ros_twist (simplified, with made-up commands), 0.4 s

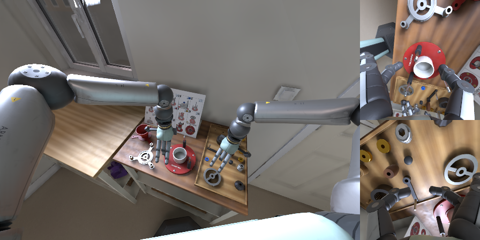R 433 -297 83, 1 1 -100, -66 75 0, 35, tips 0 -27 129, 23 103 129, 0 25 131, -23 102 129. L 492 12 149, -6 2 -100, 96 -28 -7, 79, tips 0 51 145, 23 -98 133, 0 -45 147, -23 -100 131. Base. Camera 136 -12 694, 70 -9 -71, -13 -99 0

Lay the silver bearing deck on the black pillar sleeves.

right_twist: {linear: {x: 0.000, y: 0.000, z: 0.000}, angular: {x: 0.00, y: 0.00, z: 0.00}}
right_gripper: {position: 0.035}
right_thumb: {thumb_x: 0.000, thumb_y: 0.000, thumb_z: 0.000}
right_index: {index_x: 0.000, index_y: 0.000, index_z: 0.000}
right_middle: {middle_x: 0.000, middle_y: 0.000, middle_z: 0.000}
right_ring: {ring_x: 0.000, ring_y: 0.000, ring_z: 0.000}
left_twist: {linear: {x: 0.007, y: 0.080, z: -0.019}, angular: {x: 0.00, y: 0.07, z: 0.69}}
left_gripper: {position: 0.070}
left_thumb: {thumb_x: 0.000, thumb_y: -0.013, thumb_z: 0.000}
left_index: {index_x: 0.000, index_y: 0.000, index_z: 0.000}
left_middle: {middle_x: 0.000, middle_y: 0.013, middle_z: 0.000}
left_ring: {ring_x: 0.000, ring_y: 0.000, ring_z: 0.000}
cmd_vel: {linear: {x: 0.000, y: 0.000}, angular: {z: 0.000}}
